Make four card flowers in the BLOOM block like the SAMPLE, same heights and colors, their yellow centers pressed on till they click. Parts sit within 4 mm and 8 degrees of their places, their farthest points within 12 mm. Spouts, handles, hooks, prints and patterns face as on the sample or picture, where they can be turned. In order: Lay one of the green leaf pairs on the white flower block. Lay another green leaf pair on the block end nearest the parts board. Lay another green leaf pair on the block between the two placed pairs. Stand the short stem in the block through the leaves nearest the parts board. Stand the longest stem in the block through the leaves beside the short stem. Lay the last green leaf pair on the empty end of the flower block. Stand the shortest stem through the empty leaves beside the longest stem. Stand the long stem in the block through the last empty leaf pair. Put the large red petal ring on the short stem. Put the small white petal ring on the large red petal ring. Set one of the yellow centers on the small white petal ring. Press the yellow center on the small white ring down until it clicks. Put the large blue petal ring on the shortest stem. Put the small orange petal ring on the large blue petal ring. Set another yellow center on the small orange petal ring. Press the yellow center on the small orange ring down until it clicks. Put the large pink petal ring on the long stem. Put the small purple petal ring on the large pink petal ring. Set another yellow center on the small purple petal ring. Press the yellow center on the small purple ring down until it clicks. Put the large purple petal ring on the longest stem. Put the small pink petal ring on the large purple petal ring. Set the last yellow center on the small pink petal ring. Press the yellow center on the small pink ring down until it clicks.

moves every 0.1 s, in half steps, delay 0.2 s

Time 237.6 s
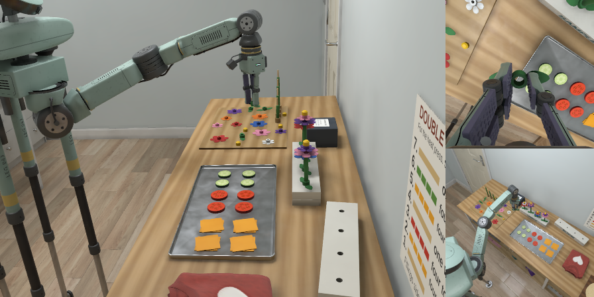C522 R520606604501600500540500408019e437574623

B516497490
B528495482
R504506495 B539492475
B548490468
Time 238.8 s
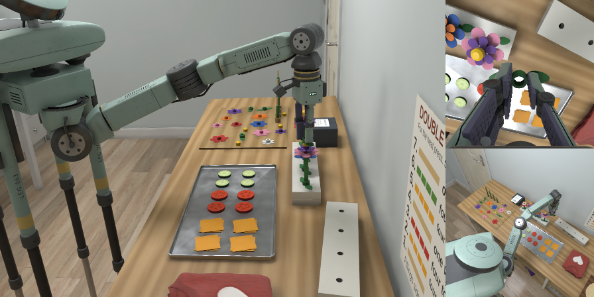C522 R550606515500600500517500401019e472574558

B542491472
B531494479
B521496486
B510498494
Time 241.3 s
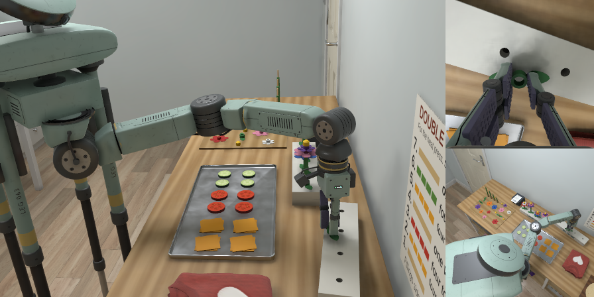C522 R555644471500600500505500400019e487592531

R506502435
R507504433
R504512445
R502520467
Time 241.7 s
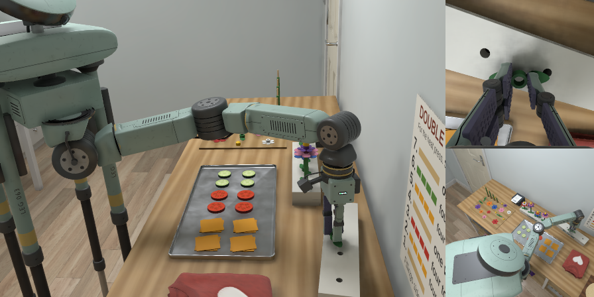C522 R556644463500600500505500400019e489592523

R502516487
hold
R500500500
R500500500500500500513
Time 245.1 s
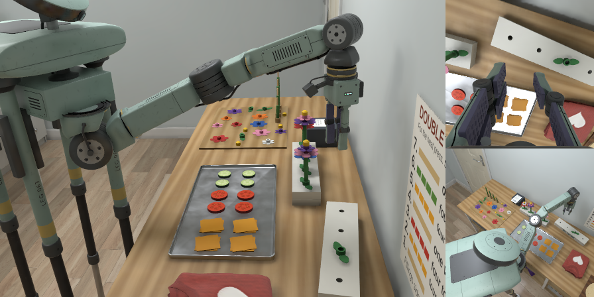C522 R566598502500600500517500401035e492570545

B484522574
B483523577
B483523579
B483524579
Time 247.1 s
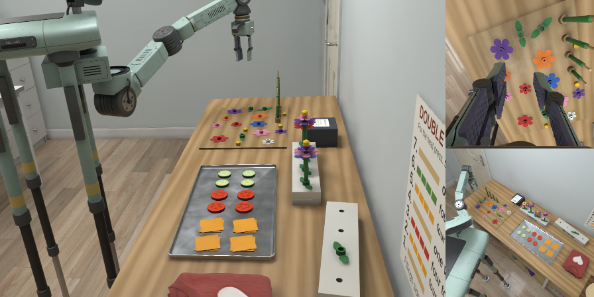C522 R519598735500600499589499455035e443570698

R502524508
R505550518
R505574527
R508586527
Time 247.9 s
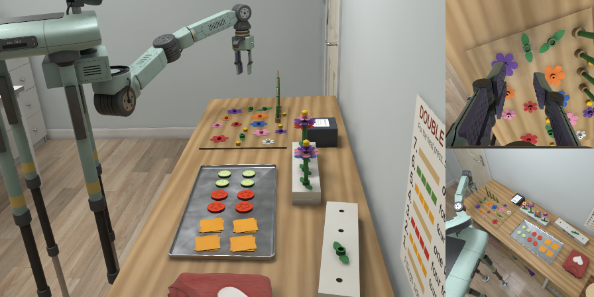C522 R520618741500600499589500455035e442580703

R502594508
R501588506
R501570502
R500548500
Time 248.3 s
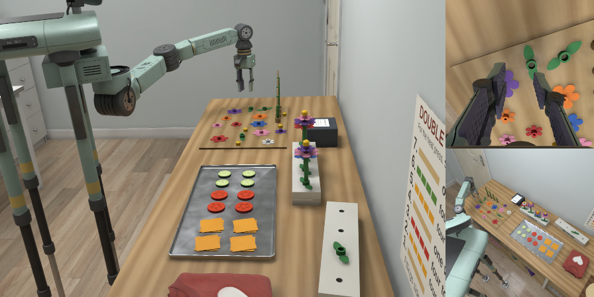C522 R521641744500600500589500455035e439592707

R498524501
hold
hold
hold
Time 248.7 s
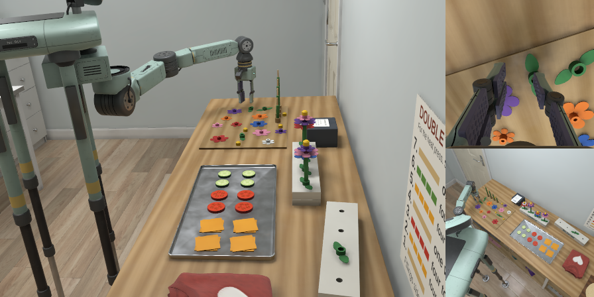C522 R521650744500600500589500455035e438595708

hold
hold
R498498501
hold
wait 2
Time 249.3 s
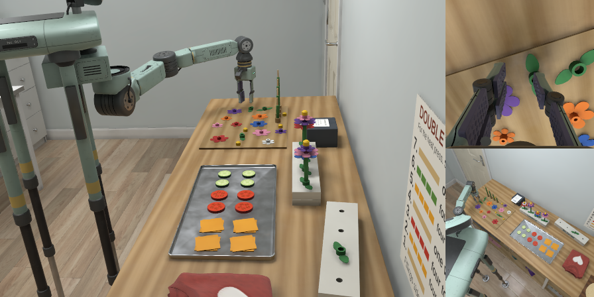C522 R520649744500600500589500455035e438595708

R516506480
R530514463
R526530468
R510540485
R501530497
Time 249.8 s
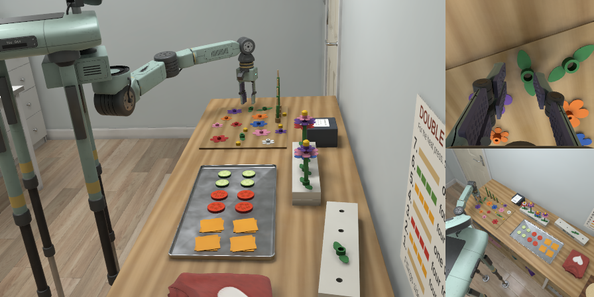C522 R524650741500600500589500455035e440596707

hold
hold
R500498500500500500479
R500500500
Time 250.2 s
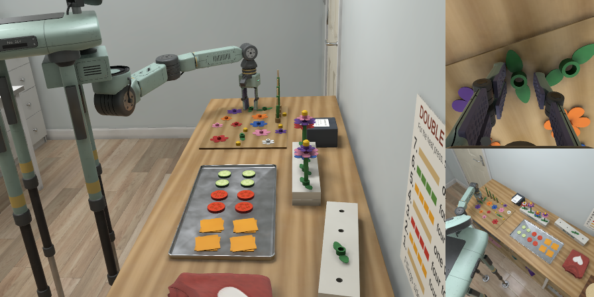C522 R525656739500600500589500455035e440599707

hold
hold
hold
hold
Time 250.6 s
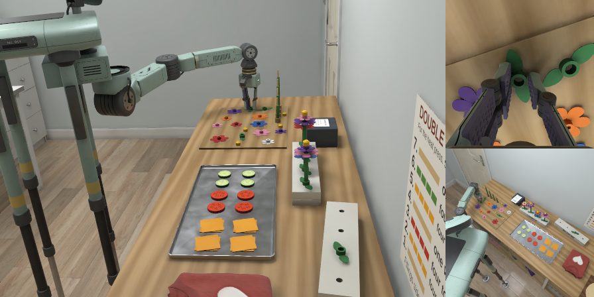C522 R525656739500600500589500455019e440599707

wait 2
R500472500
R500442500
R500414500
R499402498
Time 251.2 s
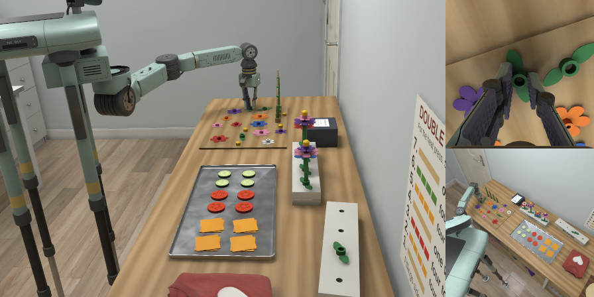C522 R525652739500600500589500455019e440596707

R496396497500496500500
R492400493500490500500
R491412491500478500500
R491426491500468500500
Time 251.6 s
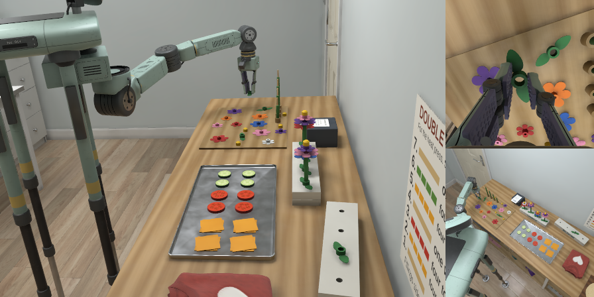C522 R524632738501600500590499457019e442585704

R491442491498466501500
R489450492498464501500
R489454492500462500500
R489458492501464502500
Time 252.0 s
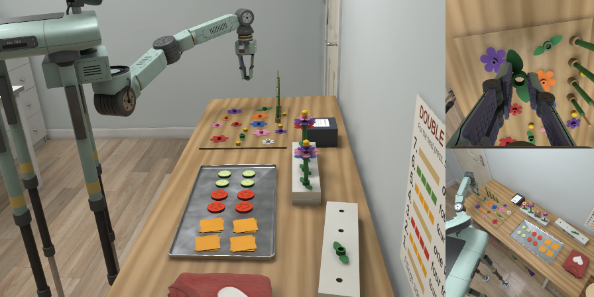C522 R522618737501600500597499475019e442580703

R489462492500464500500
R491464491500464500500
R489468492500466500500
R490468490500466500500
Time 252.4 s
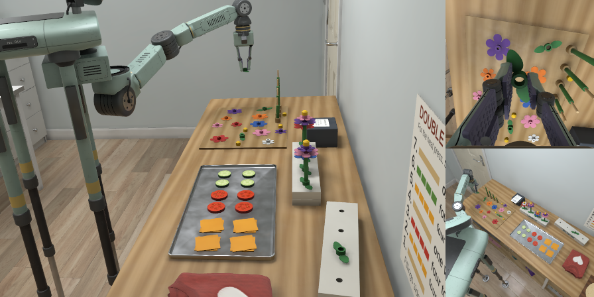C522 R520608735501600500600499502019e440574701

R488468491500470500500
R489470492498478501500
R493482495498488501500
hold
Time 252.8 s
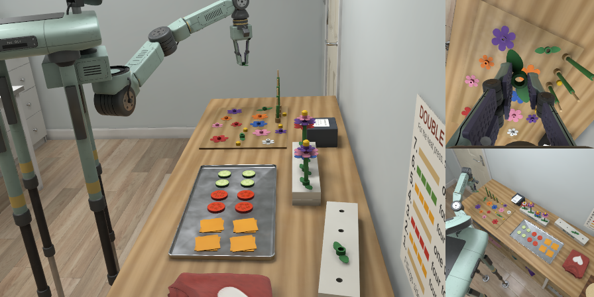C522 R518601733501600500596499527019e439571701

hold
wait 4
R500502500
hold
hold
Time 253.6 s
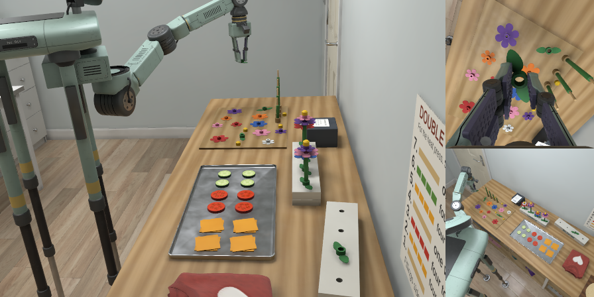C522 R517599732500600500595500532019e438570700

hold
B500499498
B502496491
B505491480
B507486469
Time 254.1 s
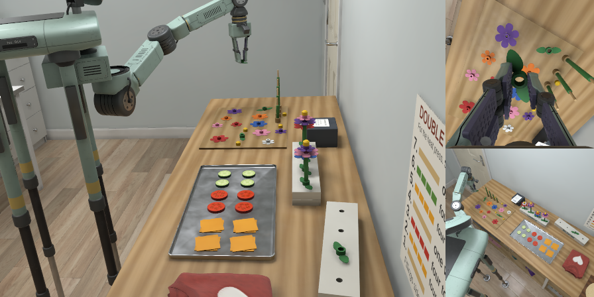C522 R517599731500600499595500531019e440570699

B509482459
B511477449
B512474441
B513471435
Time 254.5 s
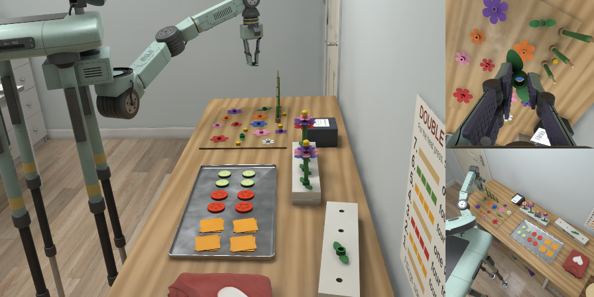C522 R534599708500600499598500521019e455570681

B514469430
B515466424
B516465421
B516465423
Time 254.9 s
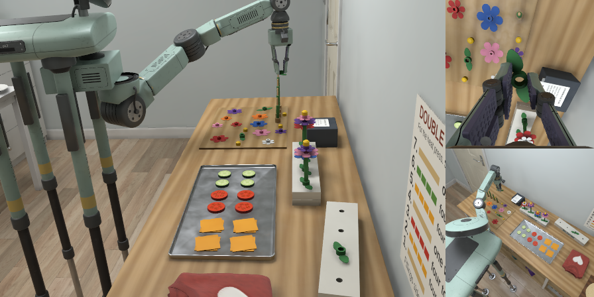C522 R558599659500600499600500502019e476570646

B516465422
B515466426
B514468429
B513471435
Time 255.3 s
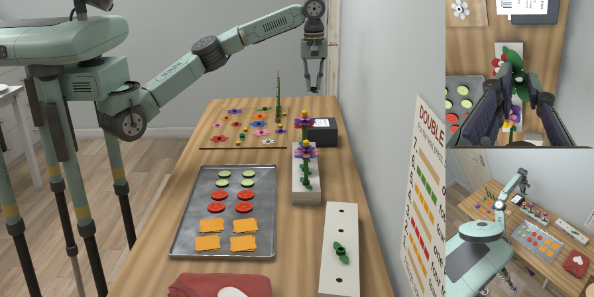C522 R573600595500600500598500479019e491570602

B512474440
B511477448
B509482458
B507486469
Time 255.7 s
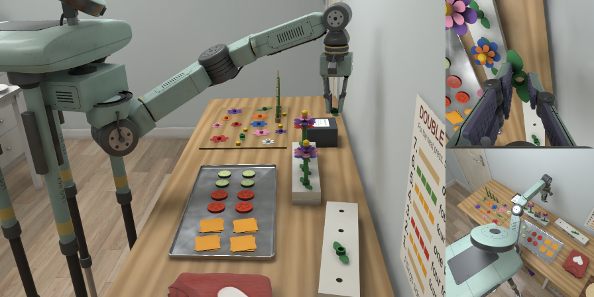C522 R574599542500600500592500460019e495570567

B505491479
R501500502 B502496490
hold
hold
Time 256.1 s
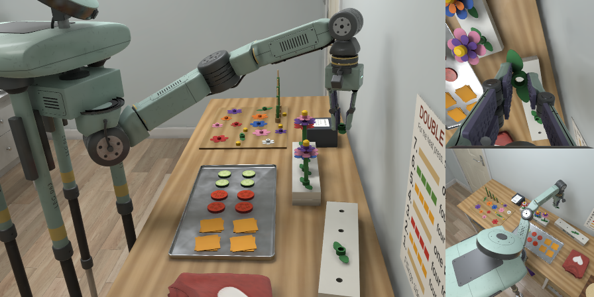C522 R572599519500600500588500453019e495569554

hold
hold
R506524494500490500500
R513548491500480500500
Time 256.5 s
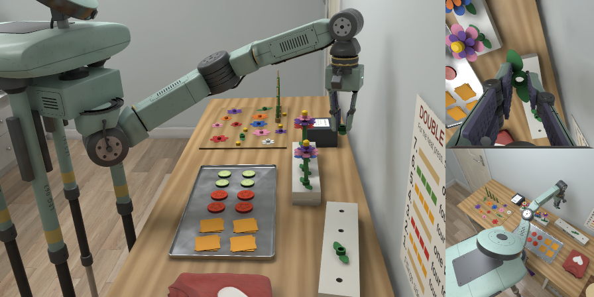C522 R572599519500600499588500453019e494570554

R517568486500470500500
R517582486500464500500
R514594488500468500500
R513608491499472498500
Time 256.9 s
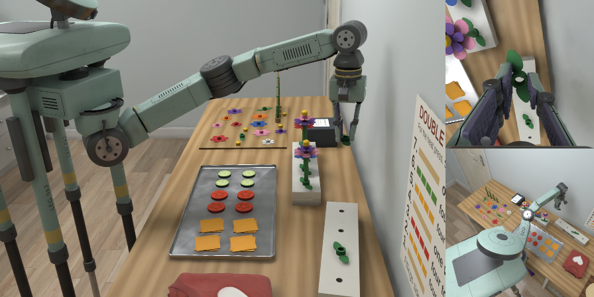C522 R574608517500600500594500465019e496574554

R510612492499484498500
R506604494
R501584497
R500560500500500500500
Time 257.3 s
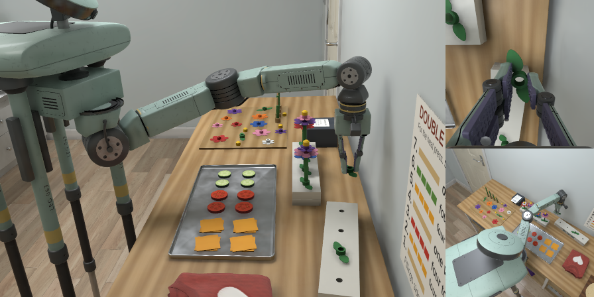C522 R577633514500600500599500484019e499586558

R500528500
R500508500
hold
hold
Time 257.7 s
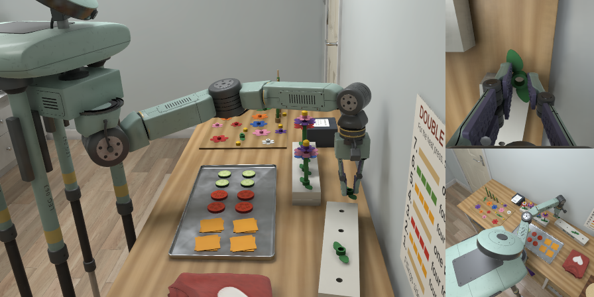C522 R577644514500600500599500484019e499590560

R500500500
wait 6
R481488490
R463476482500502500500
R458472482
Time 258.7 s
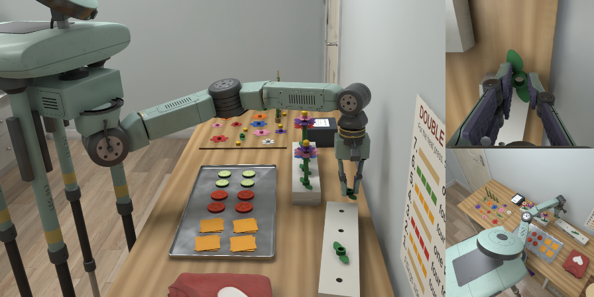C522 R577644514500600500599500484019e498590561

R466478487499502503500
R480488493
hold
hold
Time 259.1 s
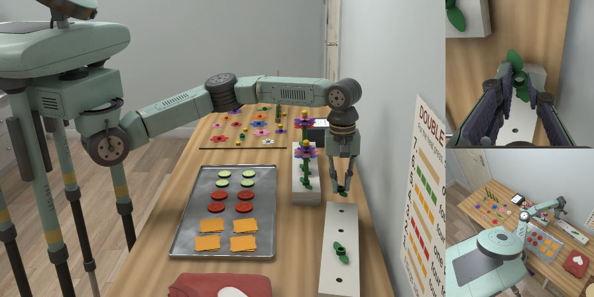C522 R569639511500600500598500483019e496587564

hold
R499506478502502499500
R499512457502504499500
R499522448500504500500
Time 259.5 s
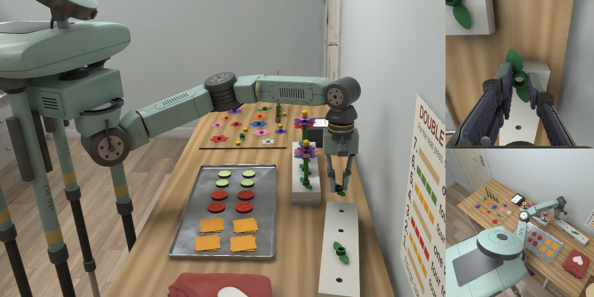C522 R568639509500600500598500482019e497587563

R498530451500504500500
R499534464
R499532482
R500518496
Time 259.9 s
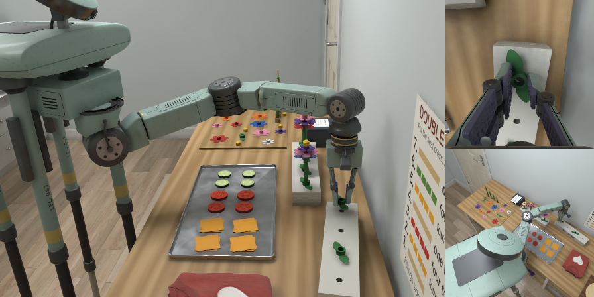C522 R568644500500600500598500480019e499589558

hold
R500500500
R500500500500500500513
hold
hold
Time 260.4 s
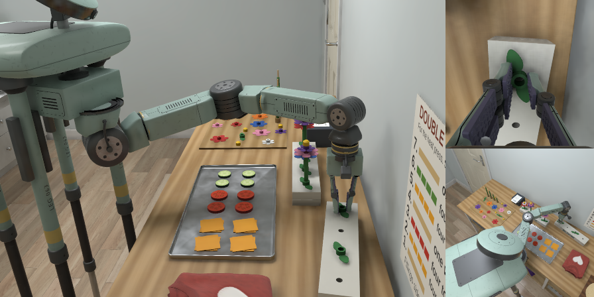C522 R568647498500600500598500480019e500591557

hold
hold
hold
R498470501
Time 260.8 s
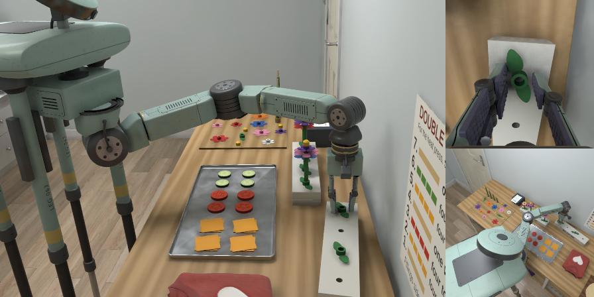C522 R568647498500600500598500480032e500591557

R491440505
R475418516500502500503
R455420531
R435436547
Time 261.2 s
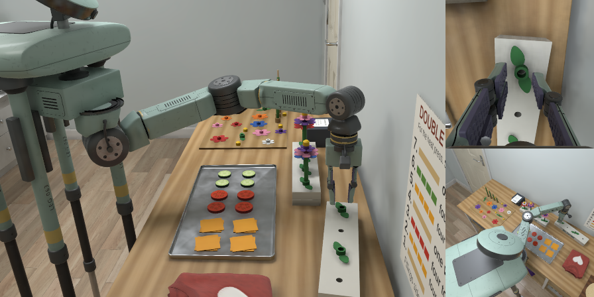C522 R566636500500600500598500479033e498585559

R419456556
R410476561498502501500
R409488563
R409496568
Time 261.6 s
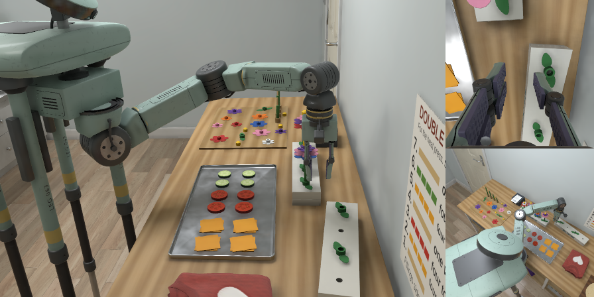C522 R550626511501600500598499478035e488579576

R412496573
R422496582501502502500
R435496590
R448498597500502504500
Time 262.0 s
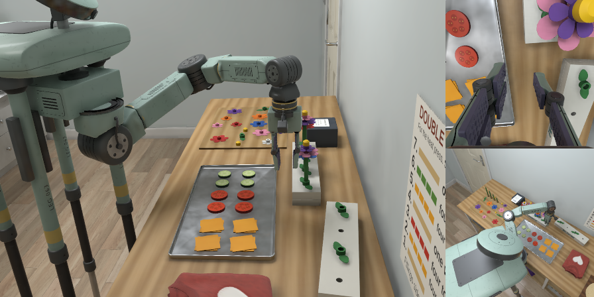C522 R532625526502600500597498477035e473578594

R458498603
R473496608
R481496611501502502500
R486496612e423484531
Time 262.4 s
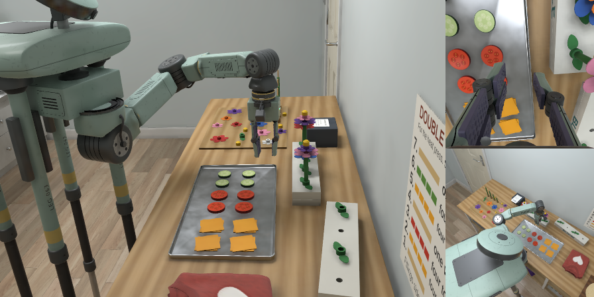C522 R523624544500600500597499476035e460580604

R488496611e427480524
R489494609500502500500e439498522
R490496610
R490496610
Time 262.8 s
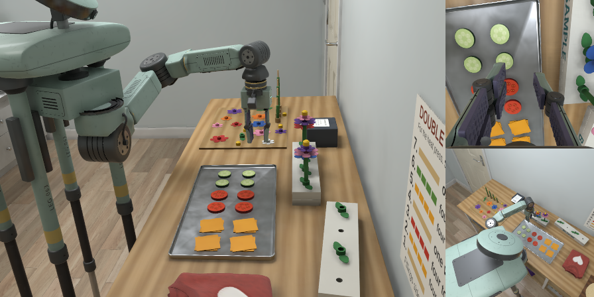C522 R520623568500600500597500475035e444579611

R489496609e455492509
R490496610503502501500e455476502
R489494613e464484501
R489494609
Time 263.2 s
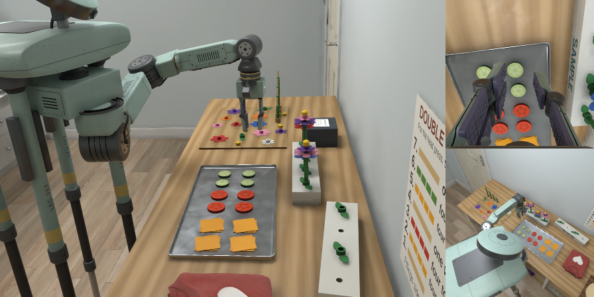C522 R518622592500600499597500474035e433581615

R490494610
R490496608500502500500
R490496610
R489496609502502499500
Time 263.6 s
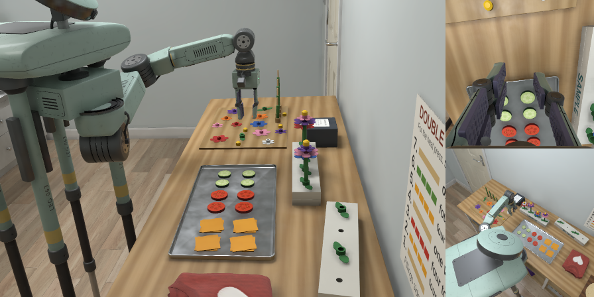C522 R515620618500600499596500473035e427580615

R488498611
R490512608
R492530602
R492556586503502501500
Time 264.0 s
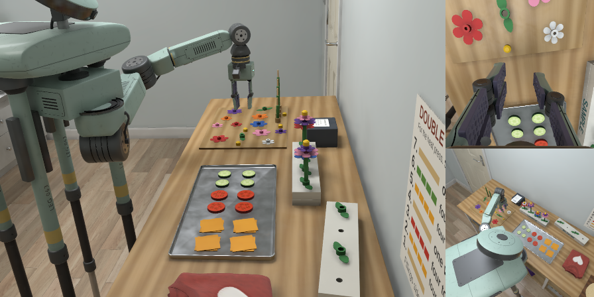C522 R512621642500600499596500472035e429582616

R494578565
R499594539
R502600520502500499500
R503584505
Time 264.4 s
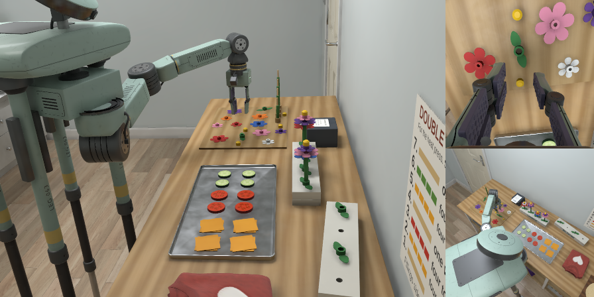C522 R510633656500600499596500472035e431587616

R502558499
R501530497
hold
R500500500
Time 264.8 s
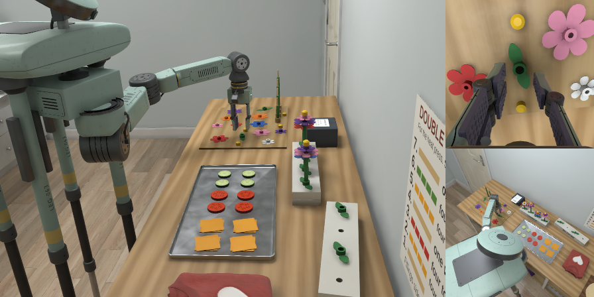C522 R511649657500600500596500471035e430596618

R500500500
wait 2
R501516502
R503530501
R503534501
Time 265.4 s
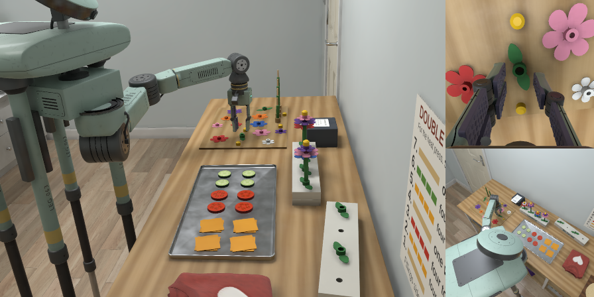C522 R511650657500600500596500471035e430597618

R501526502
R500514500
hold
R500500500
